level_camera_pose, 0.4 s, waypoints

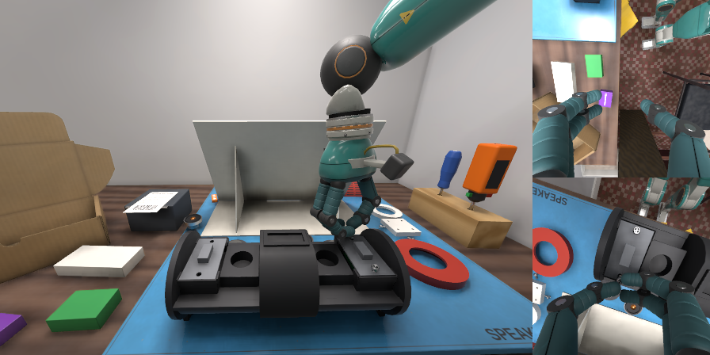R 131 176 249, 10 99 -9, -92 6 -39, 0, tips 0 -9 130, 12 8 131, -12 5 129. L -297 99 112, 0 100 0, 1 0 -100, 53, tips 0 36 146, 12 -35 146, -12 -34 147. Base. Head -9 19. Camera 1084, 0 32 95, 100 0 0
R533544312510599491408506461000t500500500i500500500m500500500 L426525278500600500501500400053t500500500i500500500m500500500 B500500500 E500500

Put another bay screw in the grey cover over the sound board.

R533545312t500503499i500496498m500501500 Li500501500
